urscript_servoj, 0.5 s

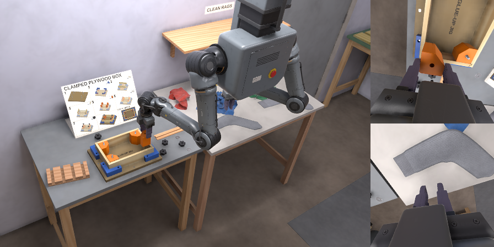R joints -32 12 -18 128 5 -94 30, 231 -180 167, 0 0 -100, -23 -97 0, 22. L joints -22 -2 15 121 20 -100 53, 280 355 175, 0 0 -100, 100 -4 0, 49. Torso joints 687. Base. Camera -902 1095 1420, 59 -50 -64, -59 -80 8
servoj([-0.5511, 0.2128, -0.3174, 2.2327, 0.0887, -1.6420, 0.5207]) # right
rq_move(195) # right
servoj([-0.3818, -0.0408, 0.2615, 2.1166, 0.3480, -1.7493, 0.9253]) # left
rq_move(121) # left
set_torso([0.687])
set_base([0.000, 0.000, 0.0000])

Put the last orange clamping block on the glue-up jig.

servoj([-0.3687, -0.0855, 0.2859, 2.0170, 0.3493, -1.6462, 0.8807]) # left
rq_move(147) # left
set_base([0.000, 0.000, 0.0001])
